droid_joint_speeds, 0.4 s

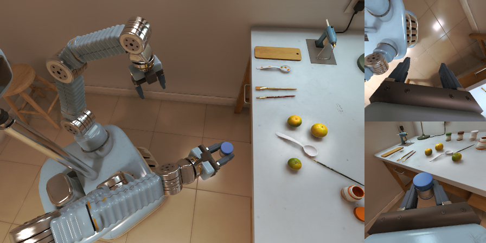R joints 4 -27 -10 134 -155 1 -51, 454 -368 51, 94 -8 -34, -9 -100 0, 40. L joints -53 28 -3 58 -12 109 -48, 374 -51 141, 0 0 -100, 99 -10 0, 75. Torso joints 215. Camera 218 -514 704, 25 44 -86, 81 -59 -6

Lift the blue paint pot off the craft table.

[-0.99, -0.03, -0.71, -0.02, 0.63, -0.49, -1.14, 0.68, 0.20, 0.10, 0.24, -0.04, -0.12, -0.07, -1.28, 0.26, 0.002]
